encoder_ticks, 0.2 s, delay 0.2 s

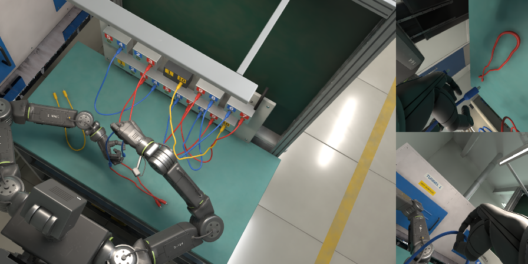R joints 74 38 -44 122 96 -43 4, 407 36 415, 11 72 -68, 15 67 73, 0, tips 15 30 91, 16 44 92, 6 38 53, -8 36 47, -18 35 43. L joints 78 53 -92 115 -40 41 15, 424 14 157, 44 -85 -31, 89 37 26, 14, tips 14 -21 90, 14 -58 92, 5 -37 62, -8 -34 55, -18 -33 50. Torso joints 658. Base. Camera 16 -312 1710, 38 8 -92, 49 -86 13
2887,2478,1546,3434,3139,1560,2091,0,15,30,91,16,44,92,6,38,53,-8,36,47,-18,35,43,2936,2647,998,3354,1598,2509,2223,14,14,-21,90,14,-58,92,5,-37,62,-8,-34,55,-18,-33,50,658,0,0,2048

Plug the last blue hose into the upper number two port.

2887,2478,1546,3433,3140,1559,2091,0,16,38,87,18,35,86,6,38,53,-8,36,47,-18,34,43,2935,2647,998,3354,1598,2509,2223,6,15,-25,90,15,-51,92,5,-37,62,-9,-34,56,-18,-33,49,658,0,0,2048
